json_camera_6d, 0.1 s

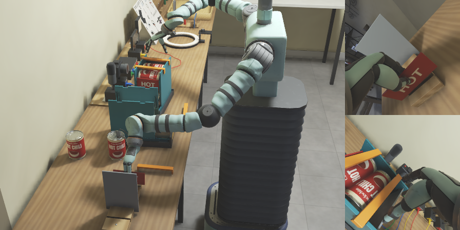R -82 -333 2240, 1 85 53, -99 -7 12, 81, tips 13 -10 103, 18 89 104, 3 90 105. L -172 235 1689, -2 91 41, 14 -41 90, 0, tips 13 -33 103, 18 -43 105, 3 -44 105. Base. Camera 1177, -1 -85 -53
{"right": {"position": [-0.082, -0.333, 2.240], "rotation": [-0.140, 0.526, -0.839, -0.990, -0.066, 0.124], "gripper": 0.081, "thumb": [0.013, -0.010, 0.103], "index": [0.018, 0.089, 0.104], "middle": [0.003, 0.090, 0.105]}, "left": {"position": [-0.172, 0.235, 1.689], "rotation": [-0.989, -0.076, 0.124, 0.145, -0.406, 0.902], "gripper": 0.000, "thumb": [0.013, -0.033, 0.103], "index": [0.018, -0.043, 0.105], "middle": [0.003, -0.044, 0.105]}, "base": [0.000, 0.000, 0.000]}

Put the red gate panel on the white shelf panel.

{"right": {"position": [-0.082, -0.333, 2.240], "rotation": [-0.140, 0.526, -0.839, -0.990, -0.066, 0.124], "gripper": 0.081, "thumb": [0.013, -0.010, 0.103], "index": [0.018, 0.089, 0.104], "middle": [0.003, 0.090, 0.105]}, "left": {"position": [-0.173, 0.230, 1.690], "rotation": [-0.988, -0.078, 0.133, 0.154, -0.408, 0.900], "gripper": 0.000, "thumb": [0.020, -0.071, 0.077], "index": [0.015, -0.016, 0.086], "middle": [0.004, -0.029, 0.096]}, "base": [0.000, 0.000, 0.000]}
